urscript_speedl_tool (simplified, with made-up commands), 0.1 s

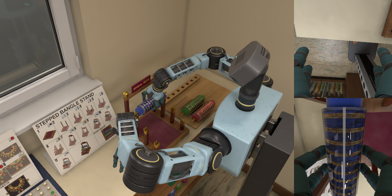R 20 949 1031, -24 94 23, 68 34 -65, 53, tips 19 -33 130, 19 36 131, -19 36 131, -19 -33 131. L -77 919 655, 0 100 0, 64 0 77, 112, tips 19 66 131, 19 -66 131, -19 -66 131, -19 66 131. Base. Camera 1174, 0 66 75, 100 0 0

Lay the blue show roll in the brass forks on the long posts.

right: speedl(in_tool([-0.002, 0.014, 0.040, 0.00, 0.00, 0.00]), a=5)
right: rq_move(168)
right: set_thumb([0.000, 0.000, 0.000])
right: set_index([0.000, 0.000, 0.000])
right: set_middle([0.000, 0.000, 0.000])
right: set_ring([0.000, 0.000, 0.000])
left: speedl(in_tool([0.000, 0.000, 0.000, 0.00, 0.00, 0.00]), a=5)
left: rq_move(0)
left: set_thumb([0.000, 0.000, 0.000])
left: set_index([0.000, 0.000, 0.000])
left: set_middle([0.000, 0.000, 0.000])
left: set_ring([0.000, 0.000, 0.000])
set_base([0.000, 0.000, 0.00])
